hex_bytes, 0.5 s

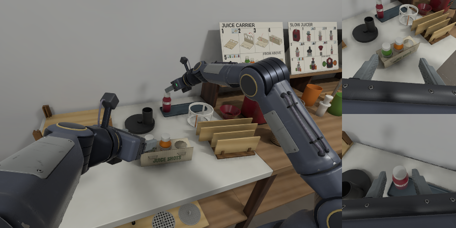R 23 418 848, -55 63 55, 71 0 71, 50. L -72 336 378, 35 55 76, 91 0 -42, 80. Base. Camera 569, 3 56 83, 100 -5 0

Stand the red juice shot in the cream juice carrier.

763803A148058168098C08007FF80080080080045C800800800
